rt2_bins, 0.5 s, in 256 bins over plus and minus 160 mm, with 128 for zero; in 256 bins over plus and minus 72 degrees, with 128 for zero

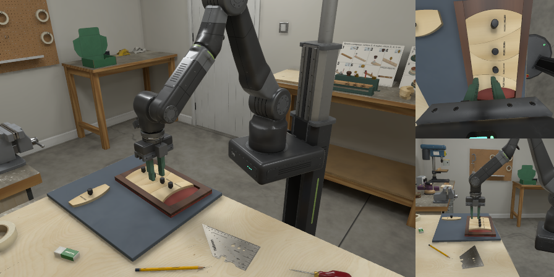R 530 90 96, 0 0 -100, -92 -39 0, 27. Camera 721 930 594, -37 -84 -41, -91 41 -2

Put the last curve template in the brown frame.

0 228 93 128 128 128 132 180
